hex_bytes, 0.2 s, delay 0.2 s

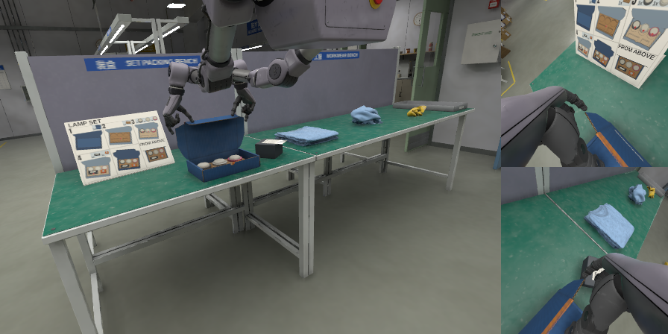R -62 189 1300, -33 91 -24, 66 40 63, 59, tips 14 -4 124, 25 96 126, 5 43 74, -11 40 66, -27 38 60. L -315 190 1137, 36 91 19, 85 -41 34, 59, tips 15 4 124, 25 -95 126, 5 -43 74, -11 -41 66, -27 -38 59. Base. Camera 410, -2 33 94, 100 7 0

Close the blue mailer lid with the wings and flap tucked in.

85980080E82F7C56559258008008008008008008008008008008008008008008008518048087C37E09B6935800800800800800800800800800800800800800800800800800800
